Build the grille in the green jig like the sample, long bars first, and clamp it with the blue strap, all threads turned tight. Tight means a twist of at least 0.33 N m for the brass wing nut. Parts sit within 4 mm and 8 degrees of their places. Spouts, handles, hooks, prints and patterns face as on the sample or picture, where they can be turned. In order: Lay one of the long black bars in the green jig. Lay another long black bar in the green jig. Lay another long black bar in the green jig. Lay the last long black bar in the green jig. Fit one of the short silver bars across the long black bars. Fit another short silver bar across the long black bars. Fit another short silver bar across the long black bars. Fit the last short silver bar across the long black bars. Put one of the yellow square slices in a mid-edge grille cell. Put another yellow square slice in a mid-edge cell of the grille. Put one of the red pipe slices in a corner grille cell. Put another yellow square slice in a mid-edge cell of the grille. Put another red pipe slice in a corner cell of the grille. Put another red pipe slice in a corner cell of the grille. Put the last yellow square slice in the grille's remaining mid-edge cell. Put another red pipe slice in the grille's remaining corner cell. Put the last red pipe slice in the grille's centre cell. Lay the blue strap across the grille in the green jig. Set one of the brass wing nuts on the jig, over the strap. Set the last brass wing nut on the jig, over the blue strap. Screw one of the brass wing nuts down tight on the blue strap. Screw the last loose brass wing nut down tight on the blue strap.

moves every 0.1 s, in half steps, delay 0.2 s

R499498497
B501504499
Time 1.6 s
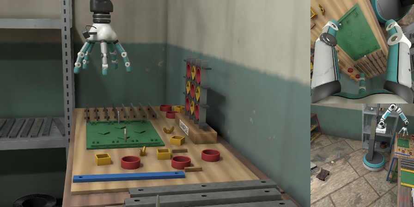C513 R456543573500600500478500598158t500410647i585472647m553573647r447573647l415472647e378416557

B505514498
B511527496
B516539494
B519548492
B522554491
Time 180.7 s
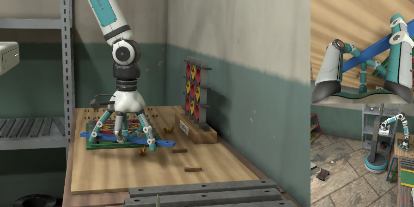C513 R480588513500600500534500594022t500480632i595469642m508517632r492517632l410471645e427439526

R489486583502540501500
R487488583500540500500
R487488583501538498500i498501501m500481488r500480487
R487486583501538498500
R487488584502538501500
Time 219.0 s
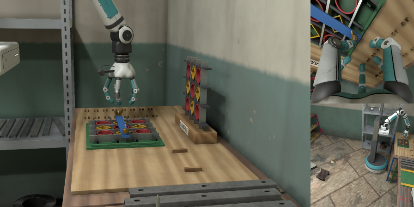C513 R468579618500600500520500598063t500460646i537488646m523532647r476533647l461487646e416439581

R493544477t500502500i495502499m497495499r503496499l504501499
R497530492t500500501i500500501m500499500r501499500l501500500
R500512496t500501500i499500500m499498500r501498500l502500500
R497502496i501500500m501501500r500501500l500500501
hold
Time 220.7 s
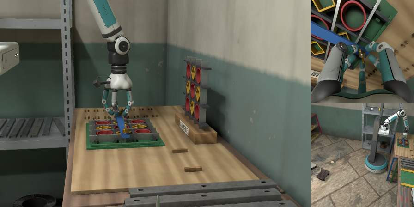C513 R466589610500600500524500597033t500477647i524492647m515520647r485521647l477493647e419441579

R497498496501520498500t500512494i485505491m491487491r512483489l516505491
R499498497500538500500t500522485i472509478m482475478r522470477l529509478
R498498499502562501500t500525482i469510474m481474474r524467472l531510474
R497494501502580501500t500519487i473508479m483478479r518480482l524507481
R497494501500568500500r517483483l523509482
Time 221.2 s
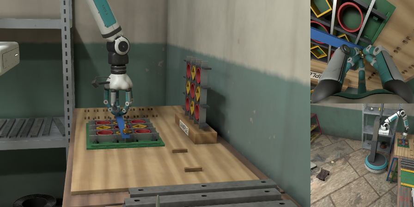C513 R466589610501600500534500594019t500482646i516495645m509512645r487515645l487496644e419441579

R497494501500544500500t500518487i472506478m483477478r518482481l524510480
R497494501501522498500
hold
hold
R497494501502522501500t500519487i471506477m483477477r519482480l525510479
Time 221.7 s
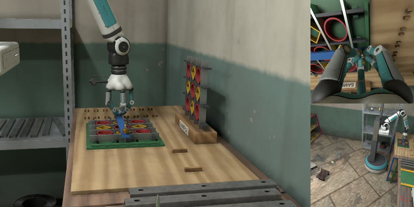C513 R466590610500600500576500565011t500486644i515497644m509511644r490507642l488496643e419441579

R497494501502546501500
R499494502500572500500
R499494502500588500500
R499492502500576500500
R499492502502552501500
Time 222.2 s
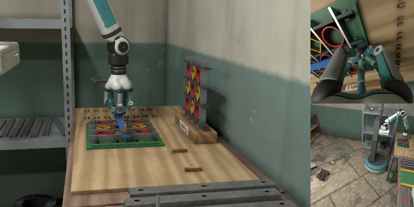C513 R466590610500600500589499545011t500486644i515497644m509511644r490507642l488496643e419441579

R499494502503526499500
hold
Ri470505478r520482480
hold
R501492503500504500500
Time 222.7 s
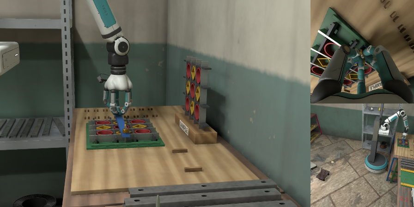C513 R466590609500600500600500497011t500486644i515497644m509511644r490507642l488496643e419441579

R501492503500522500500
R501494503500544500500
R501494503501572498500
R501492503501588498500
R501492503503576499500
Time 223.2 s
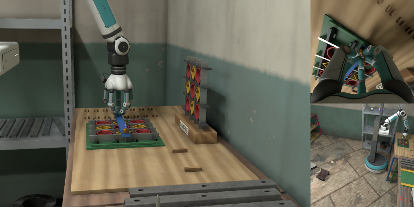C513 R466590609500600500598500481011t500486644i515497644m509511644r490507642l488496643e419442579

R501494503503550499500i470505477m482477478l525510479
R503492504500526500500
R503492504500510500500
hold
hold
